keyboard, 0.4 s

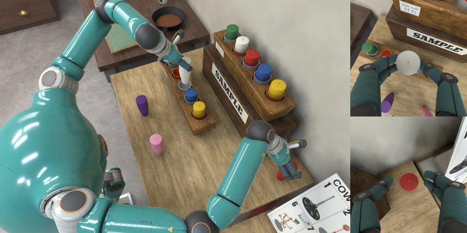R 345 796 333, 62 79 -4, -5 -1 -100, 66, tips 0 -42 146, 12 41 146, -12 41 147. L -2 668 678, 44 83 35, 62 0 -78, 40, tips 0 28 145, 12 -28 147, -12 -28 146. Base. Camera 934, -5 83 55, 100 5 0

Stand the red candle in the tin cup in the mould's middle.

L> a19 f11 w85 q13 x15
